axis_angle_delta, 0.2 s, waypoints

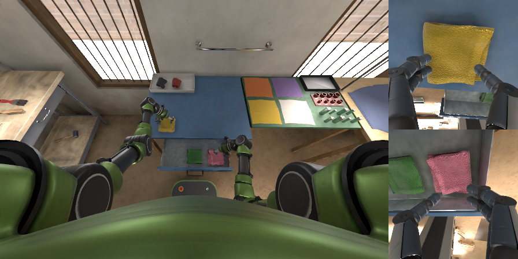R 365 -194 787, 0 9 -100, -1 -100 -9, 46, tips 0 -32 146, 12 31 146, -12 31 146. L 612 228 812, 0 1 -100, -1 -100 -1, 74, tips 0 46 146, 12 -45 146, -12 -45 146. Base. Head 0 63. Camera 97 0 1705, 45 0 -89, 0 -100 0

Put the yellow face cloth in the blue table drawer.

right position: 0.0 0.0 0.0; gripper: 4.6; thumb: 0.0 0.0 0.0; index: 0.0 0.0 0.0; middle: 0.0 0.0 0.0
left position: 0.1 0.0 -1.5; rotation: 0.29 -0.95 0.11 0.1; gripper: 7.4; thumb: 0.0 0.0 0.0; index: 0.0 0.0 0.0; middle: 0.0 0.0 0.0
base: 0.0 0.0 0.0
head: 0.1 0.0
